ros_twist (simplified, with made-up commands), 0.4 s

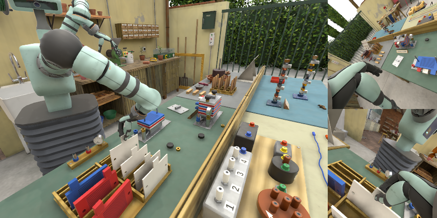R 207 -480 163, -27 -16 -95, -45 89 -2, 0, tips 13 34 104, 17 46 105, 4 46 105. L 283 -48 452, -1 2 -100, -100 -3 1, 81, tips 13 10 103, 18 -89 104, 3 -90 105. Base. Camera 106 -1010 537, 43 79 -44, 87 -49 -3

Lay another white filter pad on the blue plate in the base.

right_twist: {linear: {x: 0.112, y: 0.126, z: 0.121}, angular: {x: -0.96, y: 0.03, z: 0.15}}
right_gripper: {position: 0.000}
right_thumb: {thumb_x: -0.002, thumb_y: -0.021, thumb_z: 0.009}
right_index: {index_x: 0.003, index_y: 0.009, index_z: 0.006}
right_middle: {middle_x: -0.003, middle_y: 0.012, middle_z: 0.005}
left_twist: {linear: {x: 0.002, y: 0.001, z: 0.000}, angular: {x: 0.00, y: 0.00, z: 0.00}}
left_gripper: {position: 0.081}
left_thumb: {thumb_x: 0.000, thumb_y: 0.000, thumb_z: 0.000}
left_index: {index_x: 0.000, index_y: 0.000, index_z: 0.000}
left_middle: {middle_x: 0.000, middle_y: 0.000, middle_z: 0.000}
cmd_vel: {linear: {x: 0.000, y: 0.000}, angular: {z: 0.000}}
